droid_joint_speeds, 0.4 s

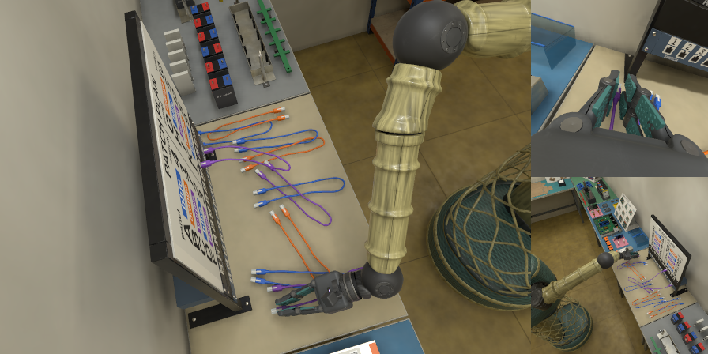R joints 109 11 35 91 29 63 134, 981 -80 884, 91 -22 -35, -23 -97 0, 12. Torso joints 620. Base. Camera 981 39 1757, -11 -46 -88, -89 43 -12

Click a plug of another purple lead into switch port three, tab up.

[0.38, 0.12, 0.05, 0.23, 0.26, -0.02, -0.20, 1.00, 0.001, 0.000, 0.000, 0.000]
